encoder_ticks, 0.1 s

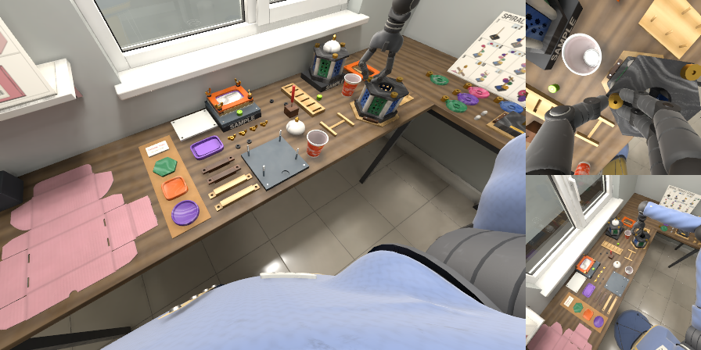R joints 118 46 -139 67 -71 28 -126, 874 -648 156, 0 0 -100, -60 -80 0, 14, tips 0 -19 176, 15 19 178, -15 17 177. Torso joints 606. Base. Camera 127 -21 649, 55 -10 -83, -19 -98 0
3388,2576,465,2808,1243,2363,613,14,0,-19,176,15,19,178,-15,17,177,606,0,0,2048

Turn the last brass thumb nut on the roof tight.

3362,2589,525,2794,1203,2332,881,0,0,-11,174,15,13,176,-15,12,176,606,0,0,2048
